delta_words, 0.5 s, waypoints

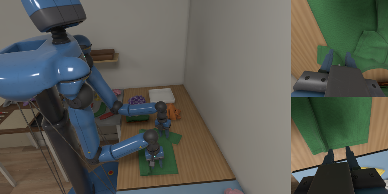R 26 829 608, 12 99 0, 99 -12 7, 36. L 90 828 840, 11 99 -6, -88 12 46, 36. Camera 895, -2 53 85, 100 5 0

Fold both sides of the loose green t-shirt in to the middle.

R right 82 down 21 cw 1 tipleft 3 L right 72 down 22 away 24 tipaway 3 cw 2 tipleft 4
